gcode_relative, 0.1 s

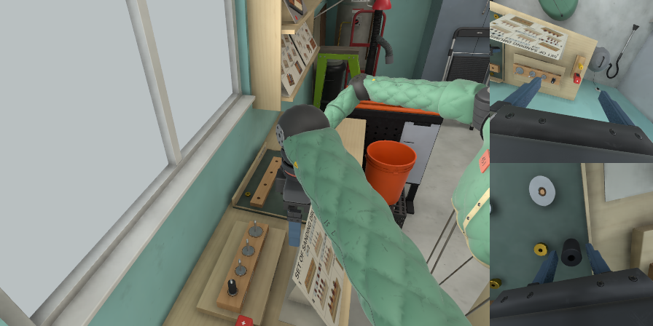R 705 -256 50, -1 0 -100, 5 100 0, 54. L 620 317 584, 0 0 -100, 0 100 0, 110. Base. Camera 581 770 1058, 25 -77 -59, -96 -26 -6

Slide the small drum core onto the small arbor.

T1 G91 G1 X0.1 Y-0.1 Z-1.1
